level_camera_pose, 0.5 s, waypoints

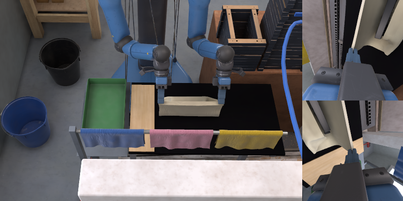R 62 1393 868, 0 80 -60, -1 -60 -80, 2. L 340 1388 864, -1 80 -60, 1 60 80, 2. Base. Camera 1542, 1 85 53, 100 -1 0
R515848467500580440499440420002 L585847466499580440501560580002 B500500500

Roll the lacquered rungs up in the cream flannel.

R515850481500579439499439421000 L585849480500579439501561579000
